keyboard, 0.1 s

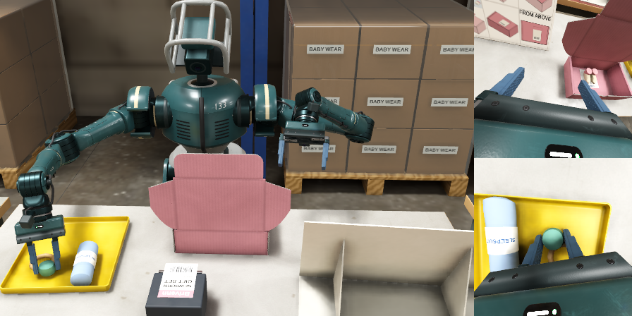R -483 802 992, 12 92 -37, -95 -1 -32, 40. L 171 638 1220, -15 59 -80, -98 0 19, 107. Base. Camera 827, -1 45 89, 100 1 0

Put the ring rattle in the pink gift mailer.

R> r21 w6 x9
